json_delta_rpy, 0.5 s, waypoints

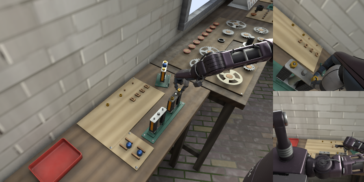R 436 -300 973, 1 0 -100, 100 -8 1, 2, tips 11 29 105, 14 49 106, 6 38 58, -9 35 52, -18 34 47. Base. Camera 223 276 1536, 44 -56 -70, -79 -62 1

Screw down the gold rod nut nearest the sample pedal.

{"arm": {"position": {"x": -0.2, "y": 0.1, "z": 0.2}, "grip": 0.11, "thumb": {"thumb_x": 0.1, "thumb_y": -4.4, "thumb_z": -0.4}, "index": {"index_x": 0.7, "index_y": 5.1, "index_z": 0.3}, "middle": {"middle_x": 0.0, "middle_y": -0.1, "middle_z": -0.8}, "ring": {"ring_x": -0.1, "ring_y": -0.1, "ring_z": 0.1}, "little": {"little_x": 0.4, "little_y": 0.0, "little_z": 0.1}}, "base": {"forward": 0.0, "left": -0.1, "turn_left": 0.0}}
